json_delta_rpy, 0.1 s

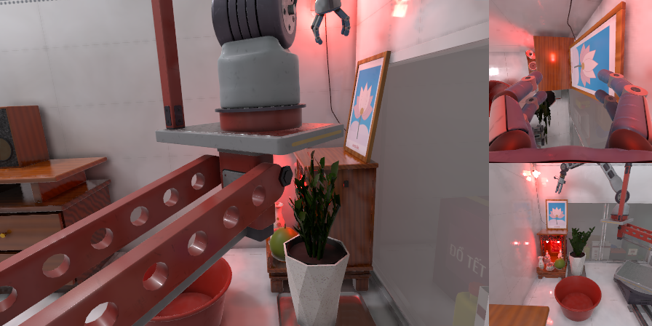R 1004 194 1083, 41 5 -91, 61 -76 24, 85, tips 18 -51 147, 18 50 147, -18 50 147, -18 -49 147. Base. Camera -131 -363 862, 71 67 -22, 67 -74 -6

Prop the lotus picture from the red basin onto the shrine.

{"arm": {"position": {"x": -4.4, "y": 1.7, "z": 0.9}, "rotation": {"roll": 0.1, "pitch": 0.3, "yaw": 0.0}, "grip": 0.79, "index": {"index_x": 0.0, "index_y": 1.4, "index_z": 0.0}, "ring": {"ring_x": 0.0, "ring_y": -1.1, "ring_z": 0.0}}}
